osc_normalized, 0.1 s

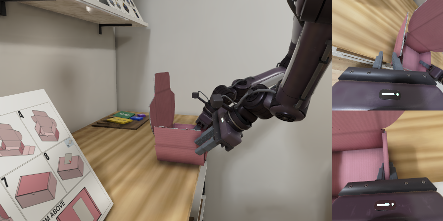R 459 -98 825, 56 9 -82, 15 -99 -1, 9. L 342 192 896, 72 -12 -68, 29 -83 47, 26. Base. Camera 167 857 1137, 38 -90 -20, -92 -39 2

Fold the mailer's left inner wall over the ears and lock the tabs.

[0.000, 0.000, 0.000, 0.000, 0.000, 0.000, 1.00, 0.008, -0.029, 0.006, -0.075, 0.027, 0.003, 0.45, 0.000, 0.000, 0.000]
